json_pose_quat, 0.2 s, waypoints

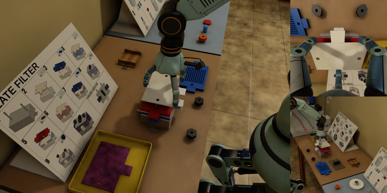R 356 69 127, -2 -1 -100, 38 92 -2, 124, tips 0 -69 148, 59 29 148, -66 37 146. Camera 176 647 707, 29 -63 -72, -91 -42 0
{"arm": {"position": [0.356, 0.069, 0.127], "rotation": [0.007, -0.196, -0.981, 0.009], "gripper": 0.124, "thumb": [0.000, -0.069, 0.148], "index": [0.059, 0.029, 0.148], "middle": [-0.066, 0.037, 0.146]}}

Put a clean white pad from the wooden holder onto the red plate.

{"arm": {"position": [0.357, 0.071, 0.123], "rotation": [0.003, -0.203, -0.979, 0.011], "gripper": 0.109, "thumb": [0.000, -0.066, 0.149], "index": [0.050, 0.029, 0.149], "middle": [-0.052, 0.029, 0.149]}}
